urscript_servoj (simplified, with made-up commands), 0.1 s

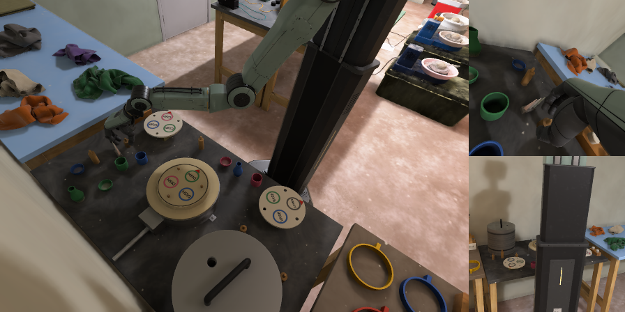R joints 30 23 68 -10 -55 16, 644 -336 41, 0 0 -100, 73 -69 0, 36, tips 20 29 148, 30 84 150, 8 85 150, -13 48 79. Torso joints 668. Base. Camera 702 452 816, -41 -48 -78, -82 57 8
servoj([0.5215, 0.3968, 1.1932, -0.1734, -0.9683, 0.2872])
rq_move(175)
set_thumb([0.020, 0.029, 0.148])
set_index([0.030, 0.084, 0.150])
set_middle([0.008, 0.085, 0.150])
set_ring([-0.013, 0.048, 0.079])
set_torso([0.668])
set_base([0.000, 0.000, 0.0000])

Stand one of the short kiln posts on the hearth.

servoj([0.5204, 0.3984, 1.1505, -0.1825, -0.9237, 0.2985])
rq_move(185)
set_thumb([0.020, 0.033, 0.147])
set_index([0.030, 0.082, 0.150])
set_middle([0.008, 0.082, 0.149])
set_ring([-0.013, 0.048, 0.077])
